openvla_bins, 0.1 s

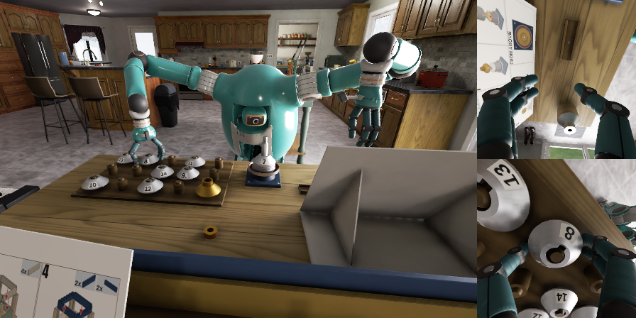R -376 1 954, 2 90 43, 77 -28 57, 80, tips 0 -51 145, 12 45 147, -12 47 147. L 349 -63 661, -1 91 42, 1 -42 91, 57, tips 0 37 146, 12 -37 147, -12 -37 147. Base. Camera 423, 0 -91 -42

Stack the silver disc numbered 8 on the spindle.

128 127 127 128 128 128 125 128 131 128 128 126 128 128 126 128 128 128 128 128 128 128 114 128 128 128 128 128 128 128 128 128 128 128 128
